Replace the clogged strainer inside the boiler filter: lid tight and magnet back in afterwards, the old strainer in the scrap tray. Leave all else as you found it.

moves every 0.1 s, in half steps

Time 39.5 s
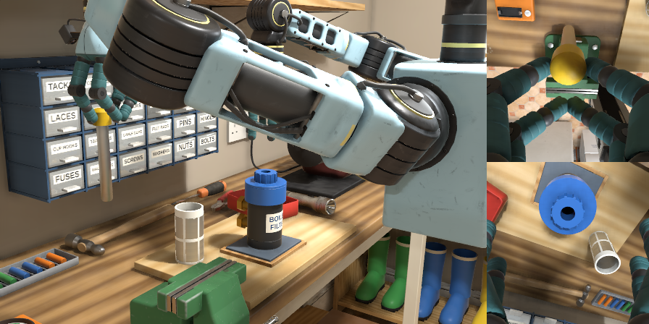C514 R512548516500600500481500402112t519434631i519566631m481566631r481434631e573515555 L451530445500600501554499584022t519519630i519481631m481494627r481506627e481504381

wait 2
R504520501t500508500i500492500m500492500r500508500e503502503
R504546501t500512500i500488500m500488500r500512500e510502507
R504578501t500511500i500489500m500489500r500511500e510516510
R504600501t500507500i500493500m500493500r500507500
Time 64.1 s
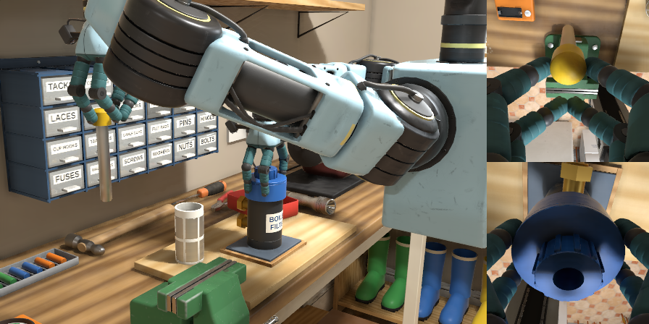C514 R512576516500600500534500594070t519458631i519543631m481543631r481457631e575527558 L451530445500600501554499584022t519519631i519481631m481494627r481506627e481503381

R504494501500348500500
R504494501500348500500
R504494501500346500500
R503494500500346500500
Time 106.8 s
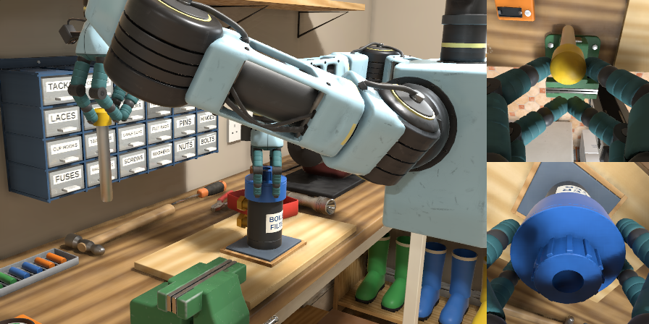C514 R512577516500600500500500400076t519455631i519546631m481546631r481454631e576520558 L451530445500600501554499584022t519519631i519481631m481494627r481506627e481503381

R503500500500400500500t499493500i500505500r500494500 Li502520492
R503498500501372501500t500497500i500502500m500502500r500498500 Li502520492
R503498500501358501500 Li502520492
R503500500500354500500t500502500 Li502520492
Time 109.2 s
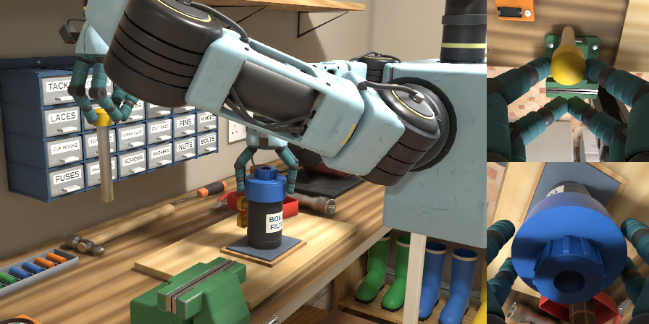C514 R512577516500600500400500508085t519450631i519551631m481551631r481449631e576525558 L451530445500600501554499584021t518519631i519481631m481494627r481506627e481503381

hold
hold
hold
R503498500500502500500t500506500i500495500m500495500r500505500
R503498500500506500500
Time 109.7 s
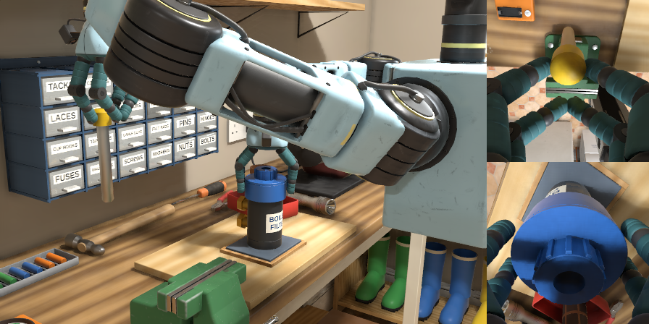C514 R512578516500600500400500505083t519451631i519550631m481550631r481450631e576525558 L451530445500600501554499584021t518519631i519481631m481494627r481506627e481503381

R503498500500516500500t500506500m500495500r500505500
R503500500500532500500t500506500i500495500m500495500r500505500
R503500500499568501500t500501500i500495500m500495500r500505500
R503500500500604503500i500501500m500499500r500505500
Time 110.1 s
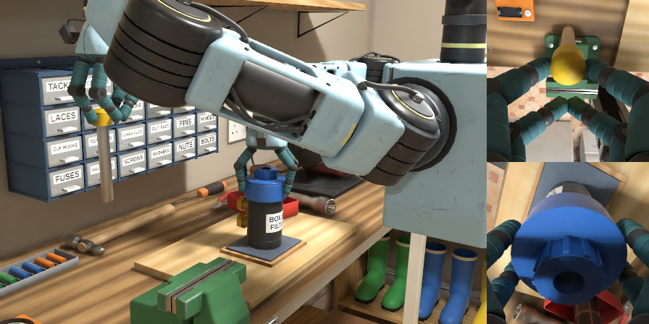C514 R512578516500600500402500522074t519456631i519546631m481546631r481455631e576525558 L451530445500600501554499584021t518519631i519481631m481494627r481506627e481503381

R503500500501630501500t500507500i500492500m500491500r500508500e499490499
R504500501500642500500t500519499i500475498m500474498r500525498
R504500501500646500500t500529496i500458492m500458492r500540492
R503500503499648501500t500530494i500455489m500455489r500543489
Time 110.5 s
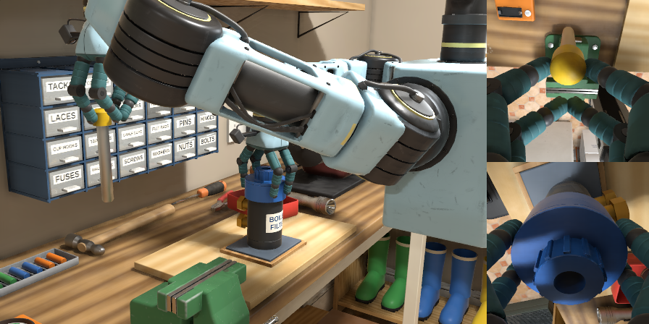C514 R512578516500600500435500576071t519458631i519545631m481545631r481457631e576524558 L451530445500600501554499584021t518519631i519481631m481494627r481506627e481503381

R503500503500648500500
R504500501500648500500
R504500501500648500500
R504500501501648501500
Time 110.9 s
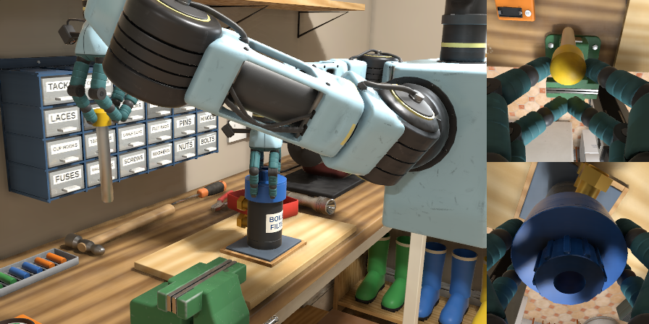C514 R512578516500600500523500597070t519458631i519544631m481544631r481458631e576524558 L451530445500600501553499584021t518519631i519481631m481494627r481506627e481503381

R504500501501648501500e499494499
R504500501501648501500
R504500501499648501500
R506498500499648501500
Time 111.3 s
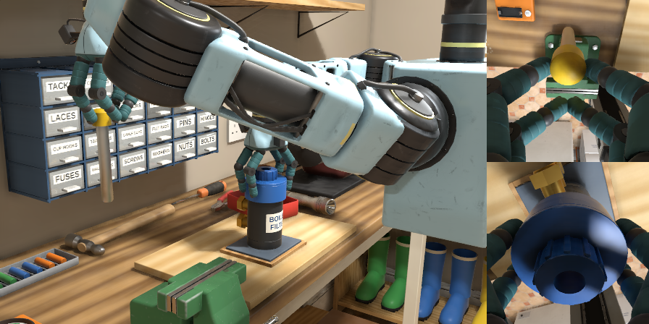C514 R511578516500600500588500548070t519458631i519544631m481544631r481458631e576523558 L451530445500600501554499584021t518519631i519481631m481494627r481506627e481503381

R506498500500648500500
R506500500500648500500e497492497
R506500500500648500500 Lt501487495i499520492
R506498500501648501500 Li499520492
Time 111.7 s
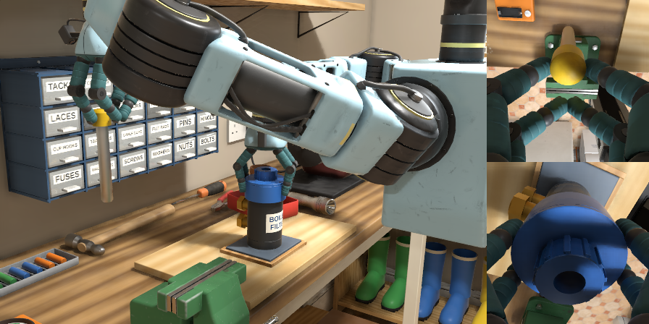C514 R511578516500600500595500467070t519458631i519544631m481544631r481458631e576522558 L451530446500600500554499584021t518519631i519481631m481494627r481506627e481503381

R506500500500648500500 Li499520492
R506500500500648500500 Li498520492
R506500500500648500500 Li498520492
R504498498500640500500e497490497 Li498520492
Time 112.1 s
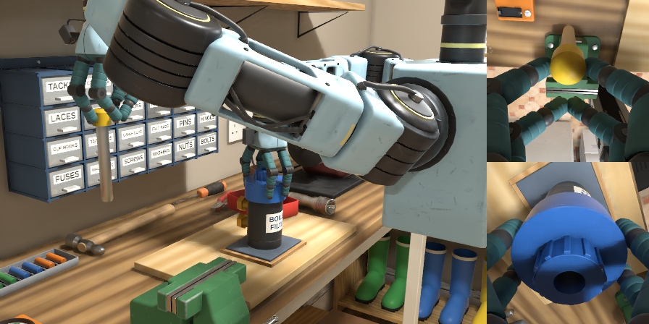C514 R512578516500600500539500408070t519458631i519544631m481544631r481458631e576522558 L451530446500600501554499584021t519519630i519481631m481494627r481506627e481503381

R504498498500602500500 Li498520492
Li498520492
Li498520492
Li498520492
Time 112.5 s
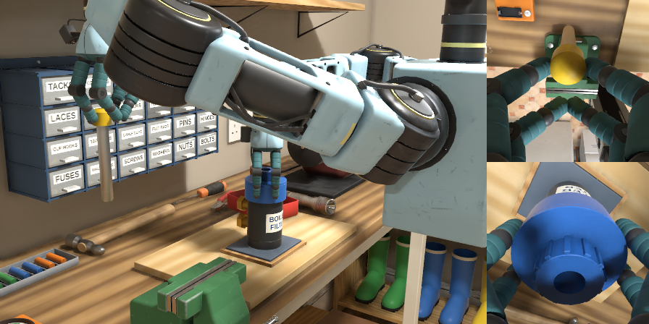C514 R512578516500600500496500400070t519458631i519544631m481544631r481458631e576520558 L451530446500600500554499584021t519519630i519481631m481494627r481506627e481503381

R504498498500502500500 Li498520492
Li498520492
Li498520492
Li498520492
Rt499515499i500477498m500477498r500522498 Li498520492
R504498498500496500500t500501500i500501500m500501500r500501500 Li498520492
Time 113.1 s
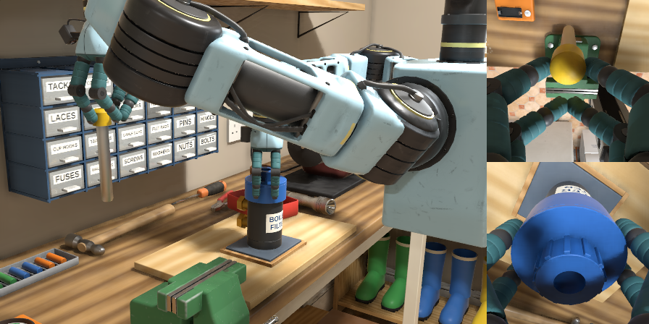C514 R512578516500600500495500400071t519458631i519544631m481544631r481457631e576520558 L451530446500600500554499584021t519519630i519481631m481494627r481506627e481503380

R504498498500490500500t500498500i500502500m500502500r500498500 Li498520492
R504498498500480500500t500496500i500504500m500504500r500496500 Li498520492
R504498498500452500500t500492500i500507500m500507500r500493500 Li498520492
R504500498500414500500t499492500i500507500m500507500r500493500 Li498520492
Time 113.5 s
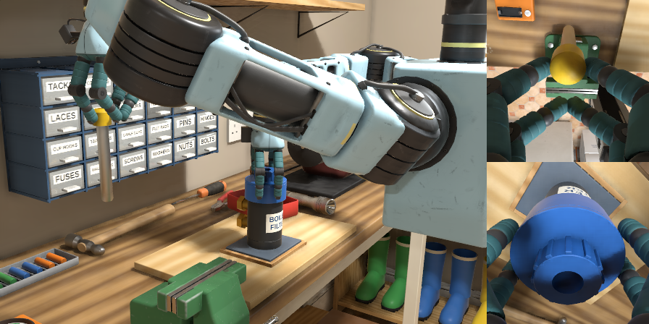C514 R512578516500600500512500401082t519452631i519550631m481550631r481452631e576521558 L451530445500600501554499584021t519519630i519481631m481494627r481506627e481503380

R503500500500380500500t499495500i500502500m500503500r500495500 Li498520492
R501500501501362501500t500499501m500499500r500499500 Li498520492
R501498501501354501500m500498500 Li498520492
R503498500501352501500t500501500 Li498520492
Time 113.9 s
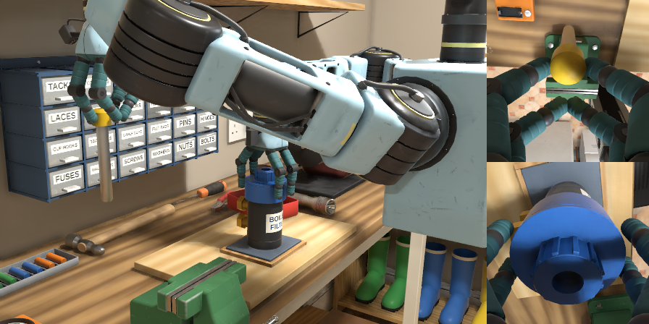C514 R512578516500600500577500436086t519449631i519551631m481551631r481449631e576522558 L451530446500600501554499584021t519519630i519481631m481494627r481506627e481503381

R503500500500352500500 Li498520492
R503500500500352500500e500500500 Li498521492
R503500500500352500500 Li498521492
R503498500500352500500 Li498521492
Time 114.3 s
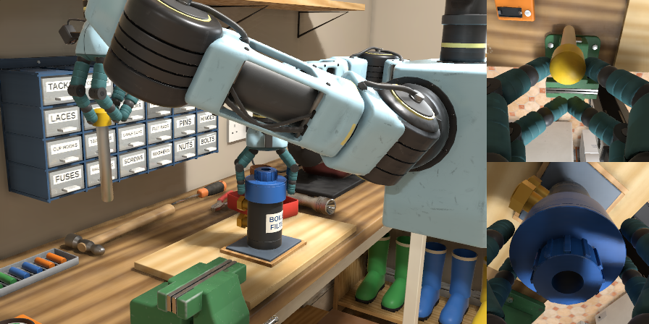C514 R512578516500600500600500504085t519449631i519551631m481550631r481449631e576523558 L451530445500600501553499584021t519519630i519481631m481494627r481506627e481503381

R503498500500352500500 Li498521492
R504498501500352500500 Li498521492
R504500501501352501500 Li498521491
R503500500501352501500 Li498521491
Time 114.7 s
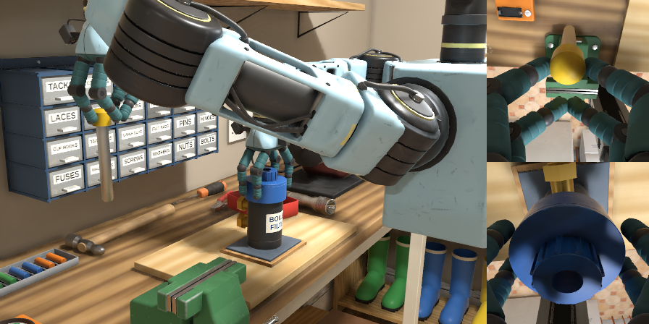C514 R512578516500600500564500576085t519449631i519551631m481550631r481449631e576524558 L451530445500600501554499584022t519519630i519481631m481494627r481506627e481503381

R503500500500352500500 Li498521491
R503498500500352500500 Li498521492
R503498500500352500500 Li498521492
R503498500500352500500e500500500 Li498521492
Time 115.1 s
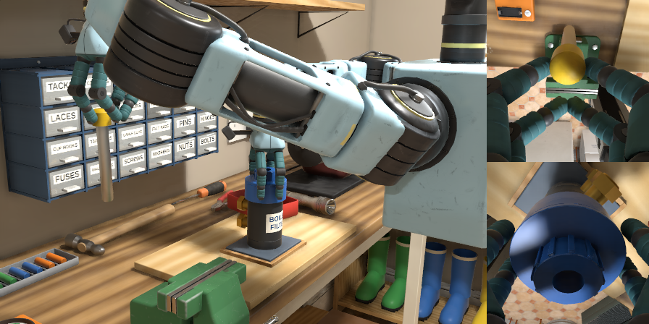C514 R512578516500600501477499597085t519449631i519551631m481550631r481449631e576525558 L451530445500600501554499584021t519519630i519481631m481494627r481506627e481503381

R503500500500352500500 Li498521491
R503500500500352500500 Li498521491
R504500501500352500500 Li498521491
R504498501500352500500 Li498521492
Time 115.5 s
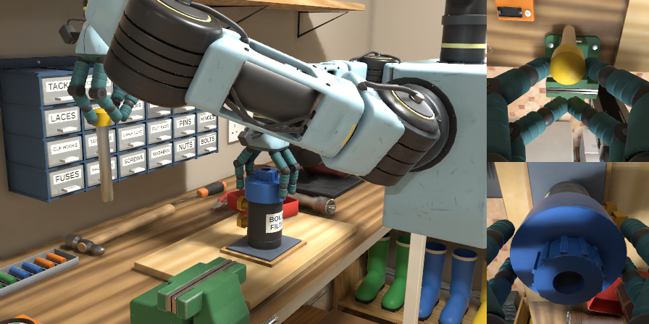C514 R512578516500600500418499557085t519449631i519551631m481550631r481449631e576525558 L451530445500600501554499584021t519519630i519481631m481494627r481506627e481504381

R503498500500378500500 Li498521492
R503498500500422500500 Li498521492
Li498521491
Li498521491
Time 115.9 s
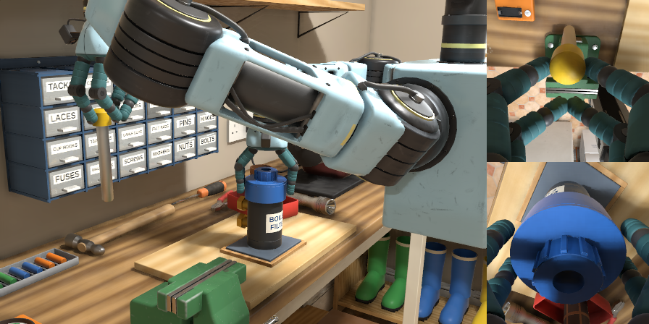C514 R512578516499600500400499506085t519449631i519551631m481550631r481449631e576526558 L451530445500600501554499584021t519519630i519481631m481494627r481506627e481503381

R503500500500496500500 Li498521491
Li498521491
Li498521491
Rt500506500i500496500m500495500r500505500 Li498521491
R504498501500502500500 Li498521491
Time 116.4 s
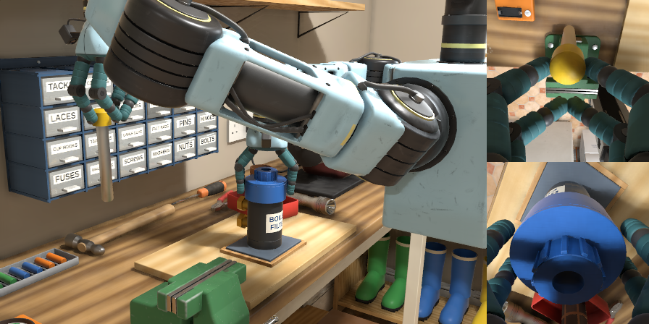C514 R512578516500600500400500505084t519450631i519550631m481550631r481450631e576526558 L451530445500600501554499584021t519519630i519481631m481494627r481506627e481504381

R504498501500506500500t500506500i500496500 Li498521491
R503498500500516500500t500506500i500496500m500495500r500505500 Li498521491
R503500500500530500500t500501500i500495500m500495500r500505500 Li498521491
R503500500500566500500i500500499m500500499r500505500 Li498521491
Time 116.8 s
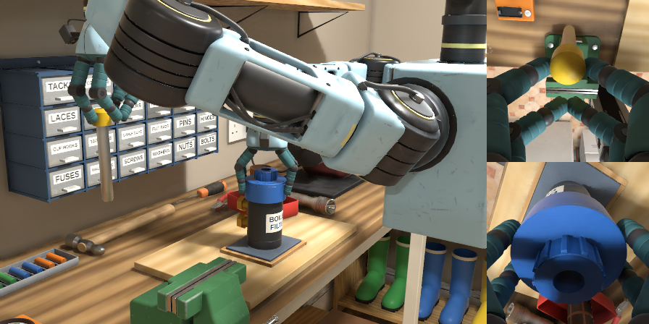C514 R512578516500600500401500512075t519455631i519546631m481546631r481455631e576526558 L451530445500600501554499584021t519519630i519481631m481494627r481506627e481504381

R503500500500604500500t500506500i500493500m500493500r500507500e499490499 Li498521491
R503500500500632500500t500518499i500476498m500476498r500524498 Li498521491
R503498500500642500500t500528496i500460493m500459492r500539492 Li498521491
R503498500499646501500t500530494i500456490m500455489r500543489 Li498521491
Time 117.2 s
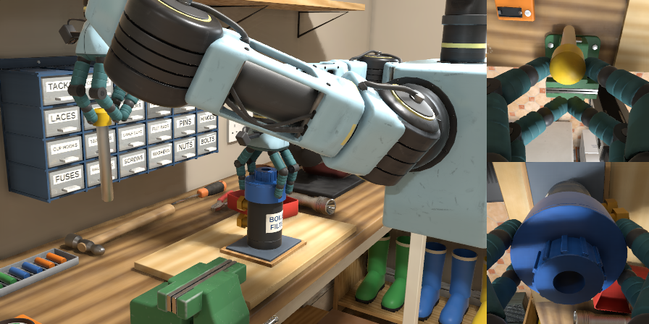C514 R512578516500600500428500569071t519457631i519544631m481544631r481457631e576524558 L451530445500600501554499584021t519519630i519481631m481494627r481506627e481503381

R503498500499648501500 Li498521491
R503498500499648501500 Li498521491
R503498500500648500500 Li498521491
R504498501500648500500 Li498521491
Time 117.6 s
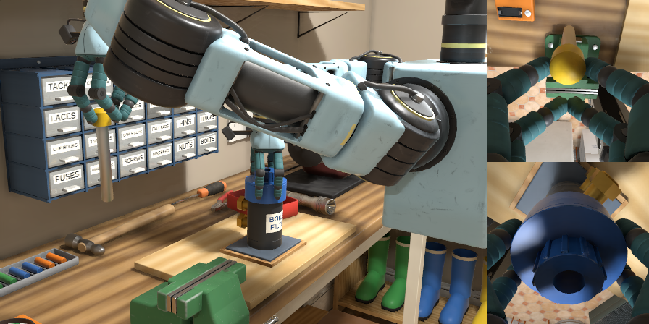C514 R512578516500600500502500600070t519458630i519544631m481544631r481458631e576524558 L451530445500600501554499584021t519519630i519481631m481494627r481506627e481503381

R504498501500648500500 Lt500488496i498521491
R504498501501648501500e499492499 Li498521491
R504498501501648501500 Li498521491
R504498501501648501500 Li498521491
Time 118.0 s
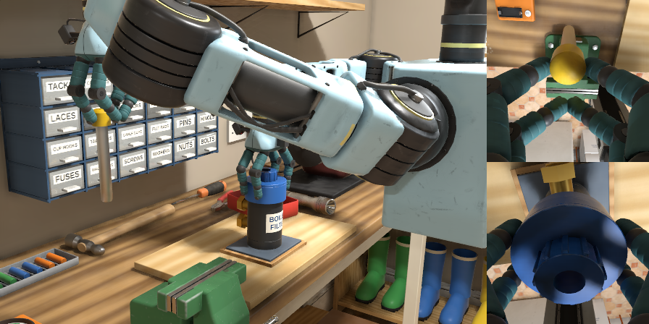C514 R512578516500600500576500565070t519458630i519544631m481544631r481458631e576524558 L451530445500600501554499584021t519519630i519481631m481494627r481506627e481503381

R504498501499648501500 Li498521491
R504498501500648500500 Li498521491
R504498501500648500500 Li498521491
R506498500501648501500e497490497 Li498521491
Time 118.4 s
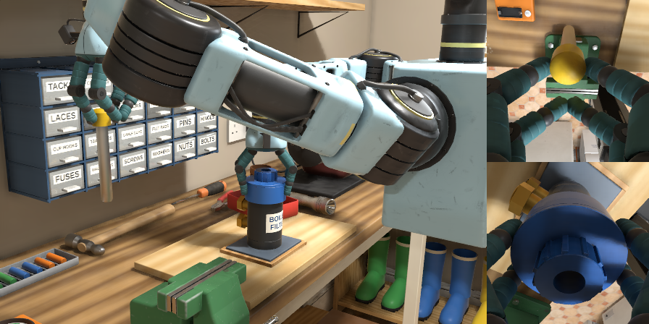C514 R511579516500600500599500488070t519458630i519544631m481544631r481458631e576523558 L451530445500600501554499584021t519519630i519481631m481494627r481506627e481503381

R506498500501648501500 Li498521491
R506498500501648501500 Li498521491
R506498500500648500500 Li498521491
R506498500500648500500 Li498521491
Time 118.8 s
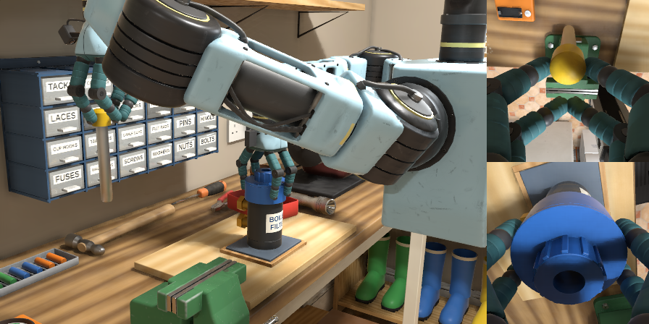C514 R511579516500600500558500418070t519458630i519544631m481544631r481458631e576522558 L451530446500600501554499584021t519519630i519481631m481494627r481506627e481503380

R506498500500642500500 Li498521491
R506498500500602500500 Li498521491
R504498498500558500500 Li498521491
Li498521491
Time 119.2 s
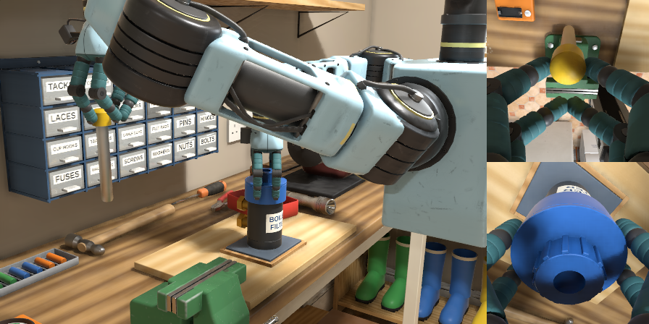C514 R512579516500600500498500400070t519458630i519544631m481544631r481458631e576522558 L451530446500600501554499584021t519519630i519481631m481494627r481506627e481503380

Li498521491
Li498521491
Li498521491
R504498498500498500500t499515499i500477498m500477498r500522498 Li498521491
R504498498500496500500t500501500i500501500m500501500r500501500 Li498521491
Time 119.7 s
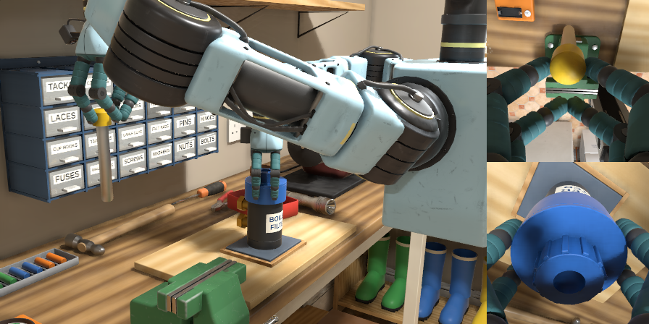C514 R512579516500600500495500400071t519457630i519544631m481544631r481457631e576522558 L451530446500600500554499584021t519519630i519481631m481494627r481506627e481503380

R504498498500490500500t500498500i500502500m500502500r500498500 Li498521491
R504498498500478500500t500496500i500504500m500504500r500496500 Li498521491
R504498498500452500500t500492500i500507500m500507500r500493500 Li498521491
R504498498501412501500t499492500m500507500r500493500e499496499 Li498521491
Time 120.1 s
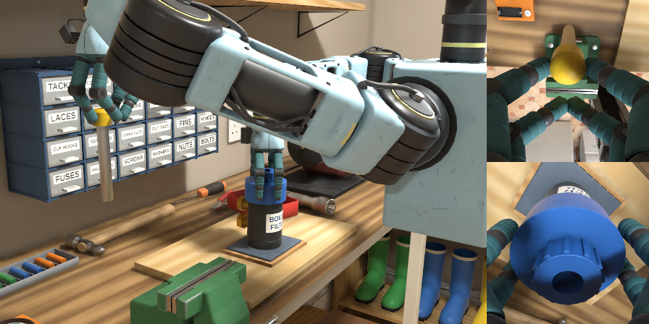C514 R512579516500600500512500401083t519451631i519550631m481549631r481452631e576522558 L451530445500600501554499584021t519519630i519481631m481494627r481506627e481503380

R503500500501380501500t499496500i500502500m500503500r500496500 Li498521491
R503500500500362500500 Li498521491
R503500500501356499500m500499500 Li498521491
R503498500500354500500m500499500 Li498521491
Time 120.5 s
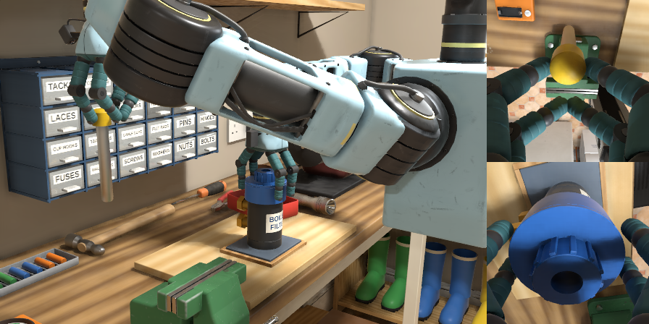C514 R512579516500600500570500428086t518449631i519551631m481551631r481449631e576522558 L451530445500600501554499584021t519519630i519481631m481494627r481506627e481503381

R503498500500352500500t500501501 Li498521491
R503498500500352500500 Li498521491
R504500501501352501500 Li498521491
R504500501501352501500 Li498521491
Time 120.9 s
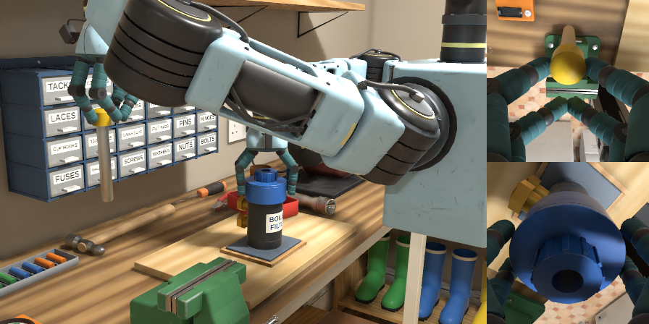C514 R512579516500600500599500514085t518450631i519551631m481551631r481449631e576523558 L451530445500600501554499584021t519519630i519481631m481494627r481506627e481503381

R504500501500352500500 Li498521491
R503498500500352500500e500500500 Li498521491
R503498500500352500500 Li498521491
R503498500500352500500 Li498521491
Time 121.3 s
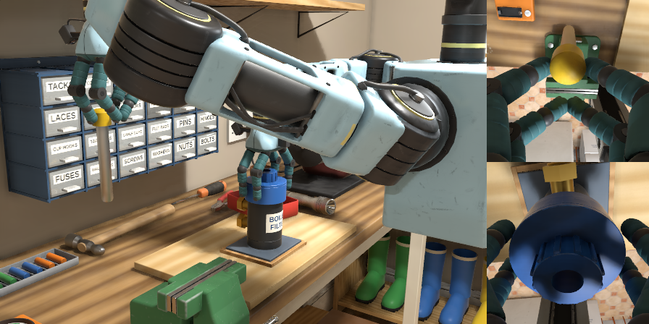C514 R512579516500600500565500576085t518450631i519551631m481551631r481449631e576524558 L451530445500600501554499584021t519519630i519481631m481494627r481506627e481503381

R503498500500352500500 Li498521491
R503500500500352500500 Li498521491
R503500500500352500500 Li498521491
R503500500500352500500 Li498521491
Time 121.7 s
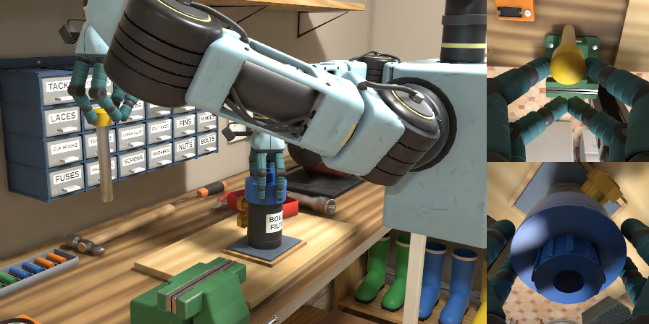C514 R512579516500600501477499597085t518450631i519551631m481551631r481449631e576525558 L451530445500600501554499584021t519519630i519481631m481494627r481506627e481503381

R503500500500352500500 Li498521491
R504498501500352500500e500500500 Li498521491
R504498501500352500500 Li498521491
R504498501500352500500 Li498521491
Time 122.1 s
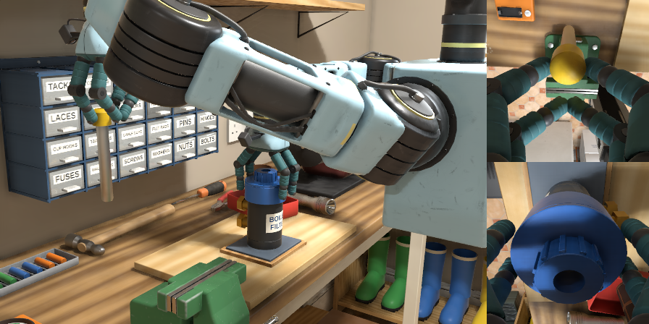C514 R512579516500600500412499548085t518450631i519551631m481551631r481449631e576525558 L451530445500600501554499584021t519519630i519481631m481494627r481506627e481503381

R503500500500376500500 Li498521491
R503500500500420500500 Li498521491
Li498521491
Li498521491
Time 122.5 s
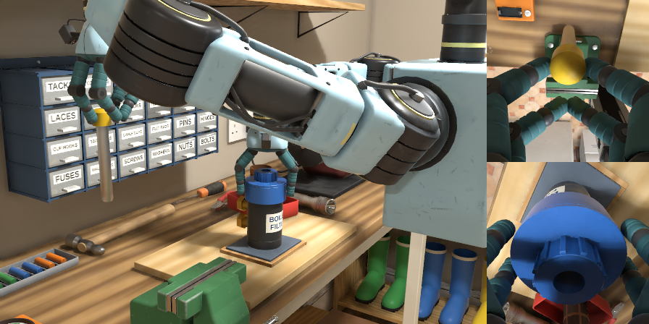C514 R512579516500600500400500505085t518450631i519551631m481551631r481449631e576526558 L451530445500600501554499584021t519519630i519481631m481494627r481506627e481503381

Li498521491
Li498521491
Rt500504500i500495500m500495500r500504500 Li498521491
R503498500500502500500 Li498521491
R503498500500506500500i500495500m500495500r500504500 Li498521491
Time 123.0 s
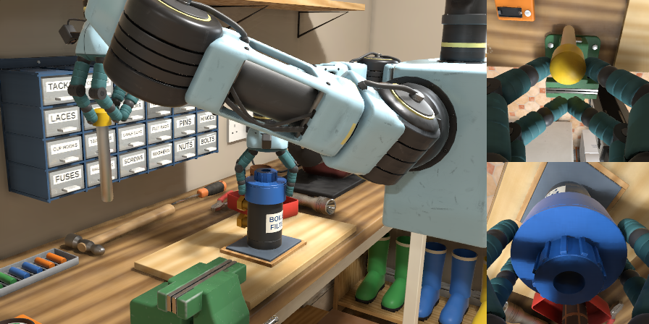C514 R512579516500600500400500505080t518452631i519548631m481548631r481451631e576526558 L451530445500600501554499584021t519519630i519481631m481494627r481506627e481503381

R503498500500516500500t500504500i500495500m500495500r500504500 Li498521491
R503498500500532500500t500504500i500495500m500495500r500504500 Li498521491
R504500501500566500500t500504500i500501500m500499500r500505500 Li498522491
R504500501500604500500t500500499i500498500m500498500r500501500 Li498522491
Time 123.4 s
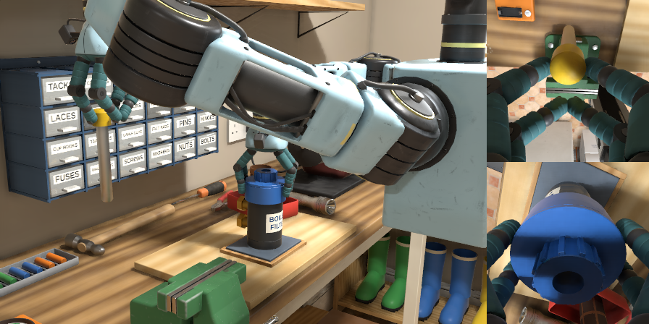C514 R512579516500600500404500528075t518455631i519546631m481546631r481454631e576526558 L451530445500600501554499584021t519519630i519481631m481494627r481506627e481503381

R504500501500630500500t500511499i500482499m500482499r500517499e499492499 Li498521491
R503500500500642500500t500521497i500464494m500464494r500533495 Li498521491
R503498500499646501500t500529496i500454489m500454489r500544490 Li498521491
R504498501500648503500t500528496 Li498522491
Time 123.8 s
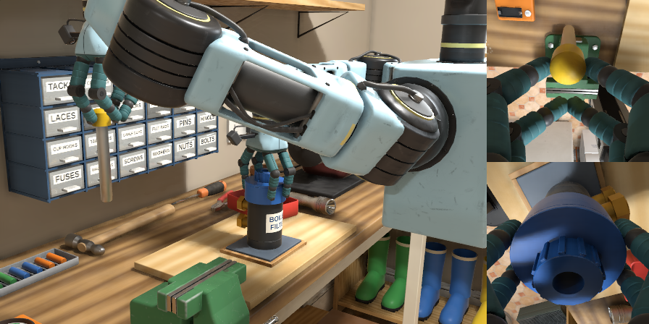C514 R512579516500600500452500588071t519457631i519543631m481544631r481457631e576525558 L451530445500600501554499584022t519519630i519481631m481494627r481506627e481503381

R504498501499648501500 Li498522491
R504498501500648500500 Li498522491
R504498501500648500500 Li498521491
R506498500500648500500 Li498521491
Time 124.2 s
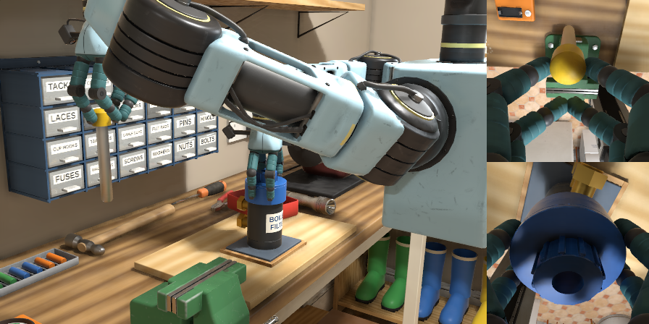C514 R512579516500600500523500597070t519457631i519543631m481543631r481457631e576525558 L451530445500600501554499584021t519519631i519481631m481494627r481506627e481503381

R504498498501648501500e499492499 Li498522491
R504498498501648501500 Li498522491
R504498498501648501500 Li498522491
R503498500500648500500 Li498522491
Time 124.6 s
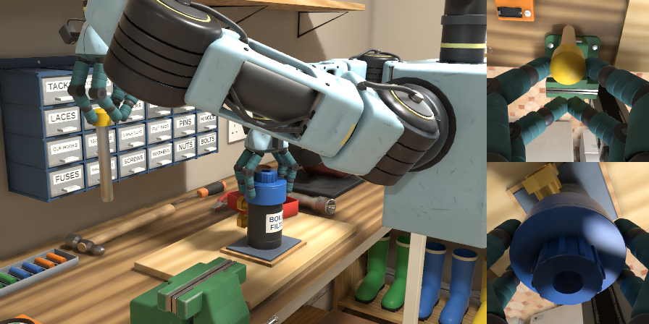C514 R512579516500600500592500539070t519457631i519543631m481543631r481457631e576524558 L451530446500600500554499584021t519519631i519481631m481494627r481506627e481503381

R503498500500648500500 Li498522491
R503498500500648500500 Li498522491
R506498500501648501500e499494499 Li498522491
R504498498501648501500 Li498522491
